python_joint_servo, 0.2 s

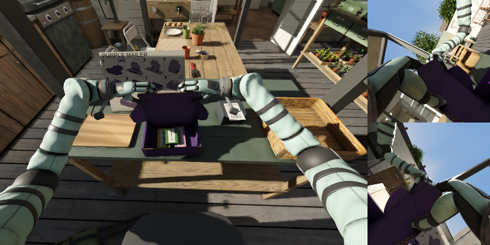R joints 50 36 -28 91 132 -60 -58, 522 -14 247, 25 71 -66, -17 70 69, 64, tips 15 1 104, 17 78 105, 4 77 105. L joints 37 37 -6 96 133 -78 -50, 514 127 249, 31 -68 -66, 11 72 -69, 64, tips 15 -1 104, 17 -78 105, 3 -78 105. Torso joints 257. Base. Head 0 45. Camera 132 0 578, 63 0 -78, 0 -100 0
right.servo_j([0.869, 0.622, -0.485, 1.589, 2.306, -1.046, -1.016])
right.gripper.move(0.064)
right.move_thumb(0.015, 0.001, 0.104)
right.move_index(0.017, 0.078, 0.105)
right.move_middle(0.004, 0.077, 0.105)
left.servo_j([0.646, 0.639, -0.108, 1.675, 2.313, -1.358, -0.867])
left.gripper.move(0.064)
left.move_thumb(0.015, -0.001, 0.104)
left.move_index(0.017, -0.078, 0.105)
left.move_middle(0.003, -0.078, 0.105)
torso.move(0.257)
base.move(0.000, 0.000, 0.000)
head.move(-0.001, 0.780)

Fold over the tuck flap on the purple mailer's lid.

right.servo_j([0.818, 0.612, -0.456, 1.662, 2.244, -1.046, -1.134])
right.gripper.move(0.063)
right.move_thumb(0.011, 0.001, 0.104)
right.move_index(0.018, 0.078, 0.106)
right.move_middle(0.004, 0.078, 0.105)
left.servo_j([0.589, 0.607, -0.069, 1.751, 2.267, -1.364, -0.995])
left.move_thumb(0.011, -0.001, 0.104)
left.move_index(0.018, -0.078, 0.105)
head.move(0.001, 0.779)
